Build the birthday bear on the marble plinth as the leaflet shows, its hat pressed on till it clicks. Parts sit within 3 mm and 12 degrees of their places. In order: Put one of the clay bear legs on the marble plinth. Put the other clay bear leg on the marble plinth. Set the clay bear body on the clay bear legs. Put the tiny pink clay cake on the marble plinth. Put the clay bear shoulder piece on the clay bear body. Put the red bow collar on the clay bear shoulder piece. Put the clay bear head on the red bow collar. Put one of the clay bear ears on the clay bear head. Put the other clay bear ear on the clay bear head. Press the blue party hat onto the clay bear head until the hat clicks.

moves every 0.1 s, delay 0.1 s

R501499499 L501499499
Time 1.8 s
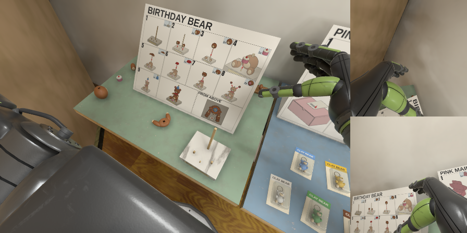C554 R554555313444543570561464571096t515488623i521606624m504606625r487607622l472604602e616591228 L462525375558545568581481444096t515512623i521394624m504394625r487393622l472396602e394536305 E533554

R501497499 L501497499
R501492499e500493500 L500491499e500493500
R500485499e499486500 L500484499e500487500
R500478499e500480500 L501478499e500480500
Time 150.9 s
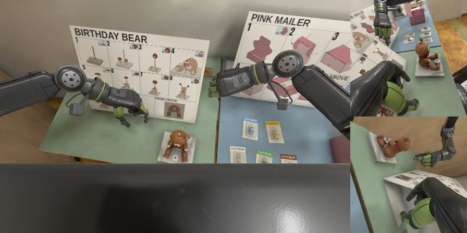C566 R539630330476589539406488468014t515526624i515567625m507543574r490541566l478539559e617593264 L469630299514594469403507475028t515483624i515423625m506456575r490460566l479461560e379573267 E500566

R500514535505520498500
R497514536505520497500
R494514538505520497500
R493514539504520496500
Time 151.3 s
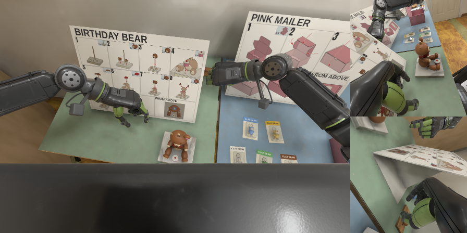C566 R539636347492586550400493496014t515526624i515567625m507543574r490541566l478539559e611598267 L469630299514594469403507475028t515483624i515423625m506456575r490460566l479461560e379573267 E500566

R492515540504521495500
R492512536504519495500
R492510528503515496500
R494506520502510497500
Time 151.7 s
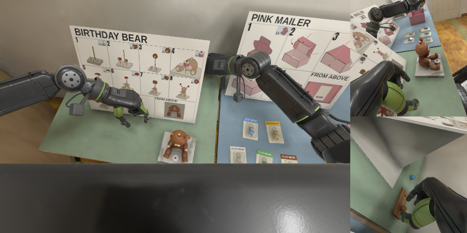C566 R538642362511584553403499523014t515526624i515567625m507543574r490541566l478539559e600604273 L470630299514594469403507475028t515483624i515423625m506456575r490460566l479461560e379573267 E500566

R496504513501507498500
R497501506
hold
hold
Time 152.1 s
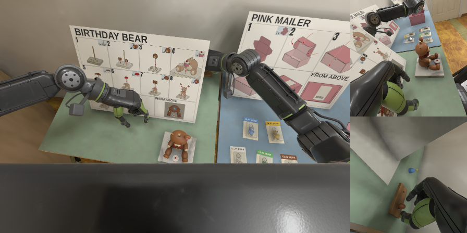C566 R537643366516583553404501529014t515526624i515567625m507543574r490541566l478539559e596606276 L470630299514594469403507475028t515483624i515423625m506456575r490460566l479461560e379573267 E500566

R500499499
hold
R500500501500501500500
R500505505500502500500
R500510509500503500500
R500511509t501504499i501495499m500500499l501500499
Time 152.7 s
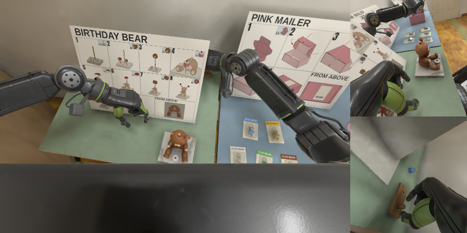C566 R537645367517583552405500530014t515526624i515567625m507543574r490541566l478539559e595606276 L469630299514594469403507475028t515483624i515423625m506456575r490460566l479461560e379573267 E500566

R500509506501501500500t500499500i500499500m499500500l501500500
R500505502501501500500t500504499i500496499
Rt500509498i501492498m500500497r500500497l500500498
R501499499t501513497i502488497
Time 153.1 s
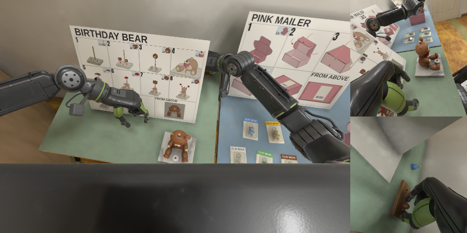C566 R537649370518583552405500532010t515529623i515564625m506543574r490541566l479539559e592607277 L470630299514594469403507475028t515483624i515423625m506456575r490460566l479461560e379573267 E500566

Rt501508498i501492498m500500497r500500497l501500497
Rt501506499i501494498m500500497r500500497l501501498
R500498499t501501501i500498500m500500497l501501498
R500492499t501500500i500499500m500500497r500500497l500500498
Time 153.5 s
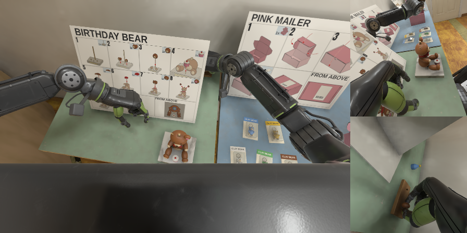C566 R537649370518583552405500533002t515534623i516559624m506543569r490541561l479540556e592607277 L470630299514594469403507475028t515483624i515423625m506456575r490460566l479461560e379573267 E500566

R501486498t501501500m500500497l500500498
R501482492500498500500t500503500i500497500m500501498r499501498
R501483487500496500500l500501499
R501490490l500501499
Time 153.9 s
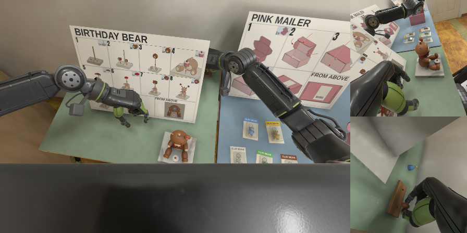C566 R537644369518583553405500531003t516533623i516560624m506543566r490541559l479540554e594606277 L470630299514594469403507475028t515483624i515423625m506456575r490460566l479461560e379573267 E500566

Rt500504499i501495499r500501499
Rt500505499
hold
R500499499
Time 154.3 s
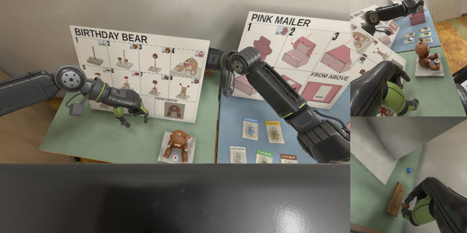C566 R537642367517583553404500529003t515534624i516559625m506544565r490542558l478541553e596605276 L469630299514594469403507475028t515483624i515423625m506456575r490460566l479461560e379573267 E500566

Ri500495499
R503495490499497501500t500505499
R506490478498491502500i500494498
R509485467498486503500
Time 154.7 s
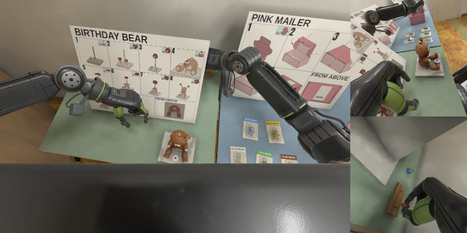C566 R537640364514584553403500526002t515534624i516559625m506544565r490542558l478541553e600603274 L470630299514594469403507475028t515483624i515423625m506456575r490460566l479461560e379573267 E500566

R509482460497483504500t501507498i501492498m500500499
R509480459496483504500t501509497i501491497m500501498r500501499l500500499
R507481460495483503500t501511497i501490497r500501498
R505482461495482503500t501512497i502489496l500501499
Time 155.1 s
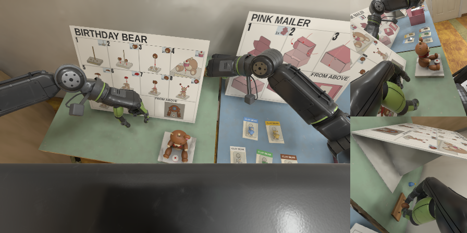C566 R540633348498586550400496502002t515535624i516558625m506545564r490542557l478541552e613595268 L469630299514594469403507475028t515483624i515423625m506456575r490460566l479461560e379573267 E500566

R502481462495481502500t501513496i502487495m500500499
R499482463494482501500
R495482465493482500500
R490483467493482498500t502513495
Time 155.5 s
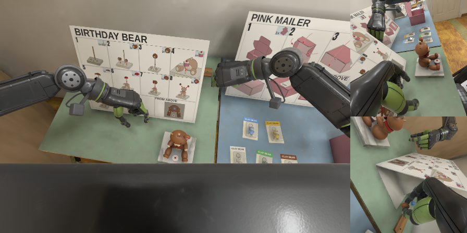C566 R540626331484590541403493476002t515535624i516558625m507545563r490543556l478542551e619589265 L469630299514594469403507475028t515483624i515423625m506456575r490460566l479461560e379573267 E500566

R484484468493482497500l500500499
R477485469493481495500
R471485470493480493500
R464485469492478491500t501511497i502489496
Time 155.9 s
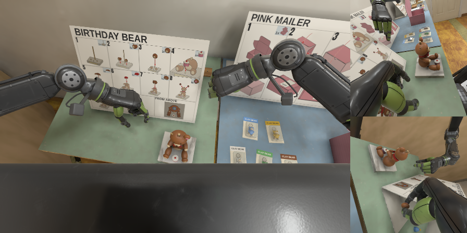C566 R532620318480594526413495451001t515535624i516558625m507545563r490543556l478542551e614590274 L469630299514594469403507475028t515483624i515423625m506456575r490460566l479461560e379573267 E500566

R459486468492478489500t501510497i501491497
R455487467493477487500t502511497i502489496
R452490466495477486500t501510497i501491497
R452494465496477485500t501509498i501492498
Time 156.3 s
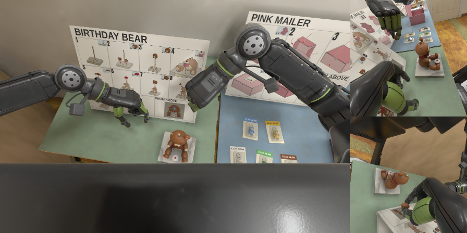C566 R515615303490599511433502426002t515535624i516558625m507545563r490543556l478542551e592591294 L469630299514594469403506475028t515483624i515423625m506456575r490460566l479461560e379573267 E500566

R454499464498477485500t501506499i501495499l501500501
R463503469499481487500t501507498i501493498m500500501e440492525
R476506477500487491500t501508498i502491497e461488516
R491507486500493495500t501510497i502489496m500501500e483489509
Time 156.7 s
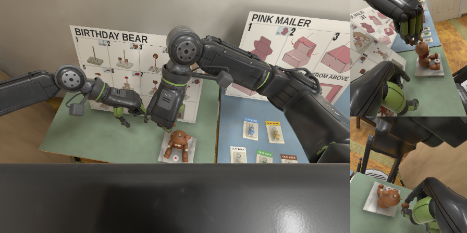C566 R499615291507599508458510410002t515535624i516559626m507545563r490543556l478542551e571589304 L470630299514594469403507475028t515483624i515423625m506456575r490460566l479461560e379573267 E500566

R501507493t501511496i502488495m500500499e499493504
R504505497t501510497i501490497e505497501
R503502499500500501500t501506498i500495498
Rm500500501r500500501
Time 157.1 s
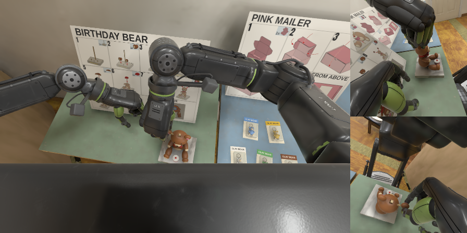C566 R497618287511599508464512407002t515535624i516558625m507545563r490543556l478542551e568586306 L470631299514594469403507475028t515483624i515423625m506456575r490460566l479461560e379573267 E500566

Rm500500502l500499501
hold
hold
R502500498
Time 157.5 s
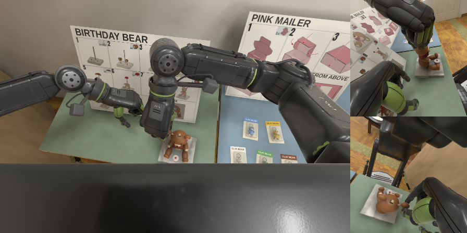C566 R497619287511599508464512407002t515535624i516559625m507545564r490543557l478541552e568586306 L470631299515594469403507475028t515483624i515423625m506456575r490460566l479461560e379573267 E500566

R503501498
R503502498
R504503498500499500500
R504503498
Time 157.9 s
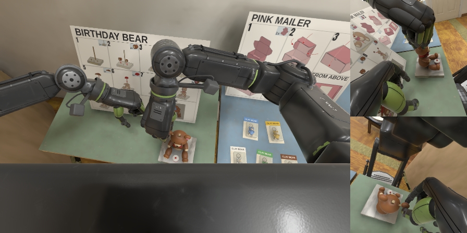C566 R498619287511599508464512407002t515535624i516559625m507545564r490543557l478541552e569586306 L470631299514594469403507475028t515483624i515423625m506456575r490460566l479461560e379573267 E500566

R504504498500499500500
R504504498
R503502498
hold
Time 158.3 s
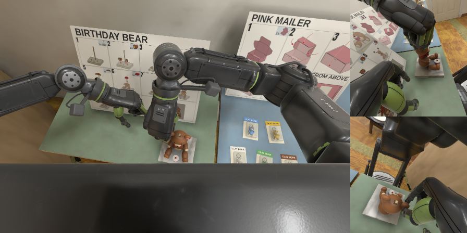C566 R499621287511599508465511407002t515535624i516559625m507545564r490543557l478541552e570587305 L470631299514594469403507475028t515483624i515423625m506456575r490460566l479461560e379573267 E500566

R501500499
hold
Rt501505499r500499501
Rt500502499i500497499
Rt500499500i500501500r500501500
Rt500498500i500503500r500501499
Rt500496500i499504500
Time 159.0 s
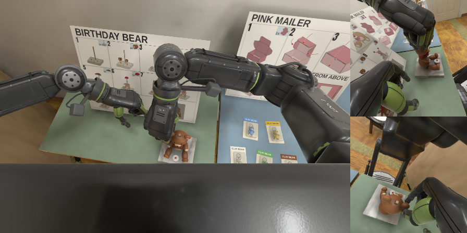C566 R499621287511599508465511407004t515533624i516560625m507545564r490543558l478541552e570587305 L470631299514594469403507475028t515483624i515423625m506456575r490460566l479461560e379573267 E500566

Rt500496500i499504500
Rt500496500m500500502r500499501l500500501
Ri500503500m500501503r500499502l501498503
Rt500498500m500499506r500497504l501497503
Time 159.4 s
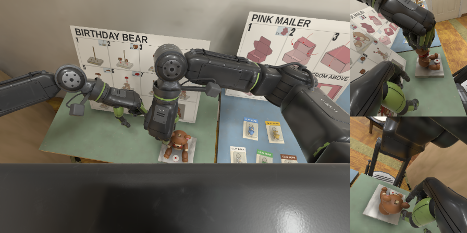C566 R499621287511599508465511407011t515529624i515565625m507545566r490542558l478540553e570587305 L470631299514594469403507475028t515483624i515423625m506456575r490460566l479461560e379573267 E500566

R500494499m500500504r500498506l501498503
R499485498t500498500i500502500r500499505
R502478500500501501500t501494500i500506500m499500502l500500502
R508474504500502503500r500500502
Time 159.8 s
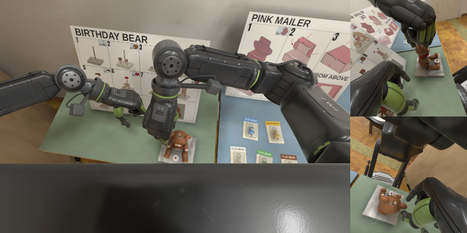C566 R499618286511599508465511407014t515527624i515567625m507545570r490540564l479538556e570586306 L470631299514594469403507475028t515483624i515423625m506456575r490460566l479461560e379573267 E500566

R522481514500504507500t500496500m500500502l500500502
R537493526500507511500m500500502
R547503533500510514500
R548507535500510515500l500501501
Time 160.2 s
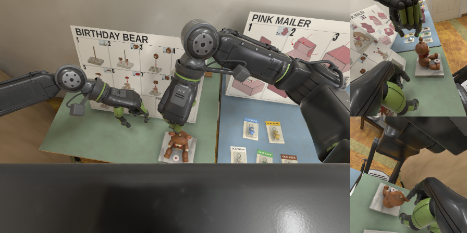C566 R510612295499600508456507410021t515522624i515572625m506544573r490540565l479538558e582584303 L470631299515594469403507475028t515483624i515423625m506456575r490460566l479461560e380573267 E500566

R545509535502510514500m500499501
R543510536503511513500
R540510536503511512500
R537511536503511511500
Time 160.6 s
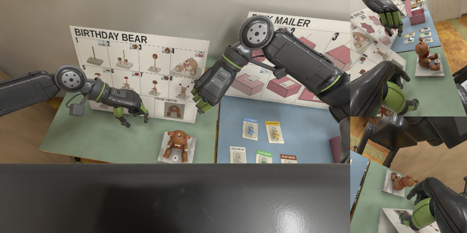C566 R527616311480597512442498418021t515522624i515572625m506543574r490540566l478539559e605584289 L469631299514594469403507475028t515483624i515423625m506456575r490460566l479461560e379573267 E500566

R531512535504511510500
R526512534505511509500
R518511534505510507500
R511511534505510505500e498502501
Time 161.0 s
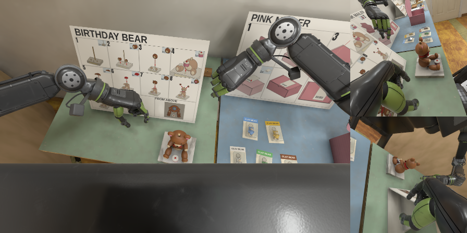C566 R540621326468592521431493428021t515522624i515572625m506543574r490540566l478539559e613585279 L469631299514594469403507475028t515483624i515423625m506456575r490460566l479461560e379573267 E500566

R503512535505510503500
R495511535505510501500
R487510533505509500500
R480510532504509498500
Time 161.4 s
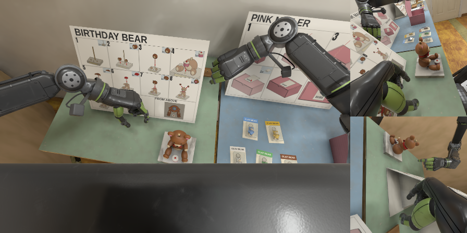C566 R539627344469589533420494440021t515522624i515572625m506543574r490540566l478539559e608588283 L469631299514594469403507475028t515483624i515423625m506456575r490460566l479461560e379573267 E500566

R476509530504508497500
R473509528504507497500
R470509526503507497500
R468510524502506497500
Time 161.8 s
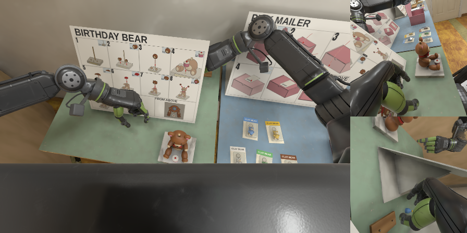C566 R528631357476589540414500449021t515522624i515572625m506543574r490540566l478539559e597590291 L470631299514594469403507475028t515483624i515423625m506456575r490460566l479461560e379573267 E500566

R469511523502505498500
R469512521502504499500
R470513519501503500500
R470514517501503501500
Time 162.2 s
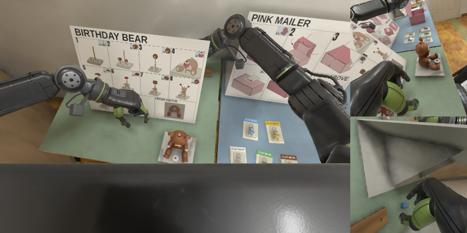C566 R516636366480588542411502454021t515522624i515572625m506543574r490540566l478539559e587591297 L470631299514594469403507475028t515483624i515423625m506456575r490460566l479461560e379573267 E500566

R473513513501502502500
R478511509501501502500
R484508506502501502500
R490505504
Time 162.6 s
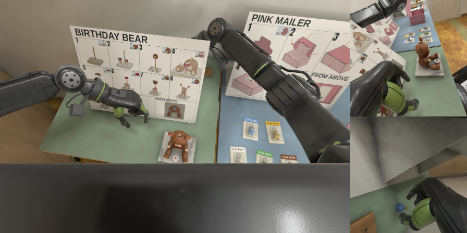C566 R506642372479588543410500456021t515522624i515572625m506543574r490540566l478539559e574592301 L470631299514594469403507475028t515483624i515423625m506456575r490460566l479461560e379573267 E500566

R495502501
hold
R501499499
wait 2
R499505502
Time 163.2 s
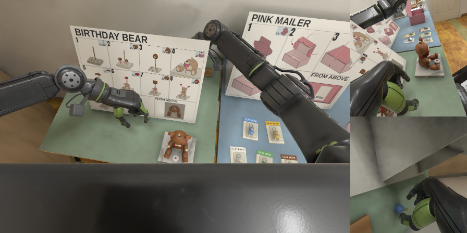C566 R503644373479587544410500457021t515522624i515572625m506543574r490540566l478539559e570592301 L470631299514594469403507475028t515483624i515423625m506456575r490460566l479461560e379573267 E500566

R497515507
R496519509t500502500i500499500
R496517508t500507499i500494499m500500499r500501499l501500499
R498511505t500502500i500499500m500500501r499500500l501500500
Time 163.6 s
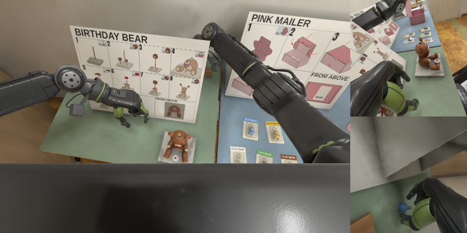C566 R502650376479587544410500456020t515523624i515572625m506543574r490540566l478539559e562592303 L470631299514594469403507475028t515483624i515423625m506456575r490460566l479461560e379573267 E500566

Rt500506499i500494499m500500499r500500499l500500499
Rt501500500i500499500m500500501r500500501l500500501
Rt501506499i501494499m500500498r500501499l500500499
Rt502510498i502489498m500500497r500500497l501500497
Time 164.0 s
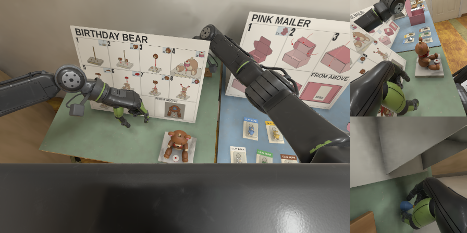C566 R501652377478587544410500456013t514527623i515569625m506543573r490540565l479539559e560591304 L470631299514594469403507475028t515483624i515423625m506456575r490460566l479461560e379573267 E500566

Rt502511498i502488498
R504496496t501509498i501490498m500500497r500500497
R507489493i501490498m500500497r500500497l500500498e518501498
R508482492i501492498m500500497l500500498e523500498
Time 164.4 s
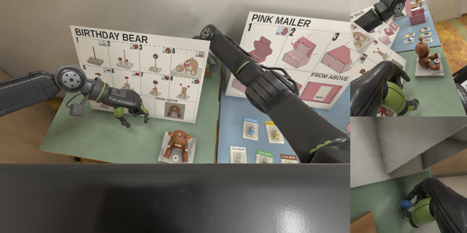C566 R502651376479587544410500457007t515532623i516564624m506543569r490540562l479539556e564592303 L470631299515594469403507475028t515483624i515423625m506456575r490460566l479461560e379573267 E500566

R508480491t500504499i500496499m500500497r500500497l500501498e521499498
R506485492t500502500i500498500m500500497l500501498
Rm500501498r500501498
Rt500504499i500496499l500501499
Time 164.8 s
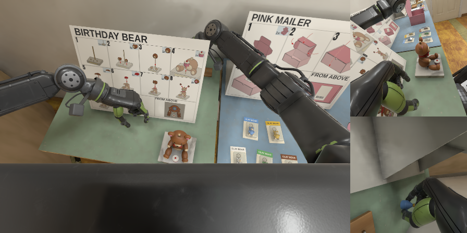C566 R504644374479587545410500457008t515531623i515564625m506543566r490540559l479540553e570591302 L470630299514594469403507475028t515483624i515423625m506456575r490460566l479461560e379573267 E500566

Rr499502500
R501498499
R508494495t501505499
R518488490501498499500
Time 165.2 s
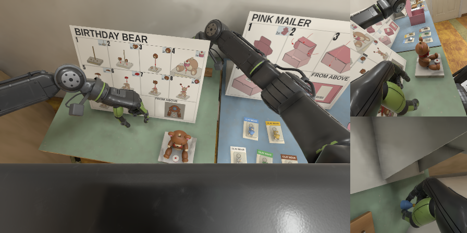C566 R504644374479587544410500456008t515531623i515564625m507544565r490542558l478541552e571591302 L470630299515594469403507475028t515483624i515423625m506456575r490460566l479461560e379573267 E500566

R526484484502497498500
R530482480502496498500
R531483478502495500500t500506499i501494499r500500499
R532484476502494501500t500507498i501492498m500501499
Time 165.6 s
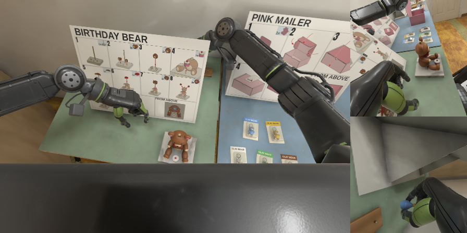C566 R514638368479586546412504453008t515531623i515564625m507544565r490542558l478541552e583591298 L470630299515594469403507475028t515483624i515423625m506456575r490460566l479461560e379573267 E500566

R533485473502493503500t500508498i501491498r500501498l500501499
R533486471501492505500t501510497i502489497m500501498
R532487470500490507500t501511497i502488497
R530488469499489507500t501512497
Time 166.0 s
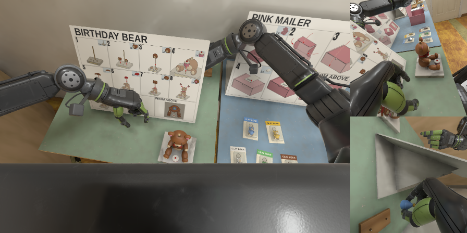C566 R529631355470584546418501443007t515532623i515564625m507545563r490543557l478542551e602591286 L470630299515594469403507475028t515483624i515423625m506456575r490460566l479461560e379573267 E500566

R526488467499488507500i502488496e525494480
R520488465498488506500
R513487464498488504500
R505487462498488503500
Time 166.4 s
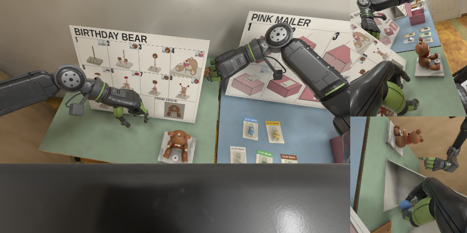C566 R537626343456581539427494432007t514532624i516563625m507545563r490543556l478542551e610589280 L469630299514594469403507475028t515483624i515423625m506456575r490460566l479461560e379573267 E500566

R497486461498488502500t502513496i501489497
R491486462499488500500
R485487463499488499500
R481488464499489498500
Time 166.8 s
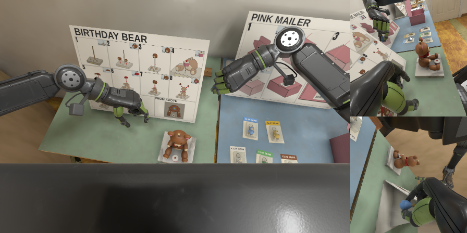C566 R536620324448581528442491419007t514532624i515563625m507545563r490543556l478542551e615588274 L469630299514594469403507475028t515483624i515423625m506456575r490460566l479461560e379573267 E500566

R476487464499489497500t502510497i501490497
R472487463500488497500t502506499i501494499e493499511
R467488460500487496500t502504499i501496499m500500501
R464488458501487496500t501505499i501495499
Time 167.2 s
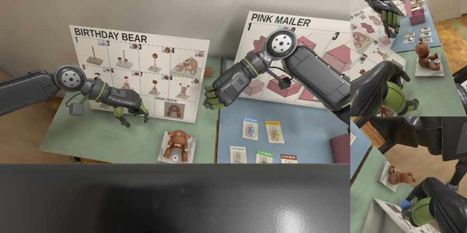C566 R525616308448583519457493410008t515532624i515564625m507545563r490543556l478542551e612588278 L469630299514594469403507475028t515483624i515423625m506456575r490460566l479461560e379573267 E500566

R462490456501487496500m500499501r500500501l501499501
R463492457501487496500m500499501
R471497465501489496500r500499501
R481503476501493498500m500500501
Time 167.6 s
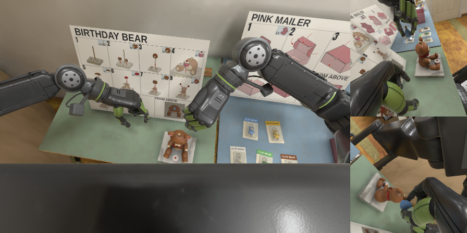C566 R511613292451586511472497404008t515531624i516564625m507544564r490543557l479541552e604591285 L470630299514594469403507475028t515483624i515423625m506456575r490460566l479461560e379573267 E500566

R490507487500496499500t500506498
R497508494t500505499
R501506498
hold
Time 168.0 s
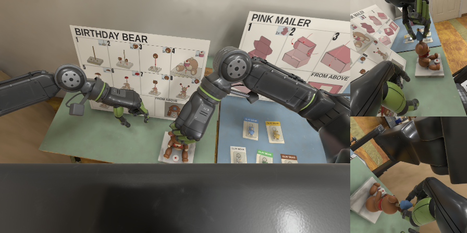C566 R506616285452588508479498402008t515532624i516564625m507544565r490542558l479541552e598594288 L470630299514594469403507475028t515483624i515423625m506456575r490460566l479461560e379573267 E500566

R501500499
hold
hold
R501500500
hold
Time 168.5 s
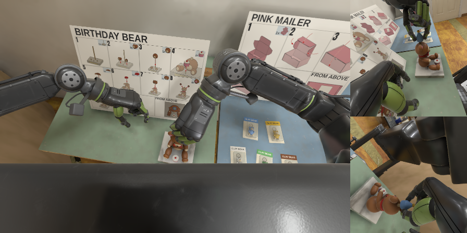C566 R506616286452587508479498402008t515531624i516564625m507544565r490542558l479541552e598594287 L470630299514594469403507475028t515483624i515423625m506456575r490460566l479461560e379573267 E500566

R500502500
R500503499
R500504499
R501505499
